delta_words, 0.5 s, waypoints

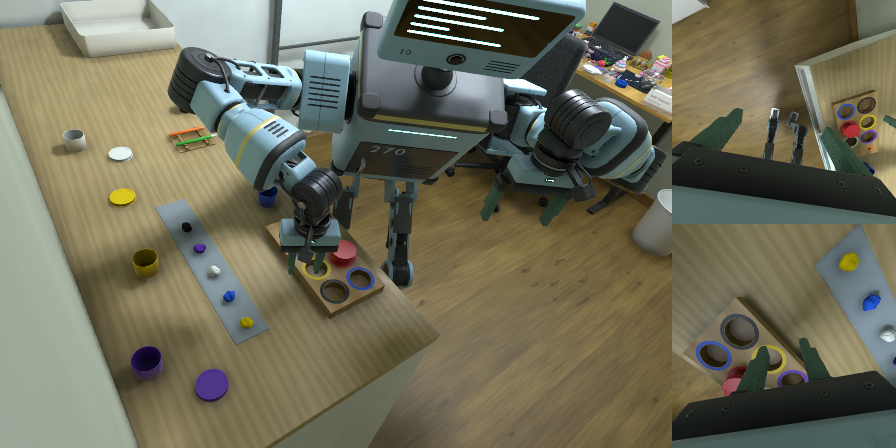R 48 712 584, 0 100 0, -99 0 -14, 42. L 424 509 594, 0 100 0, -100 0 -5, 110. Base. Camera 791, 11 70 71, 99 -16 0

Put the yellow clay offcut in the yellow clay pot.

R left 101 down 17 near 102 cw 3 L right 0 B500500500
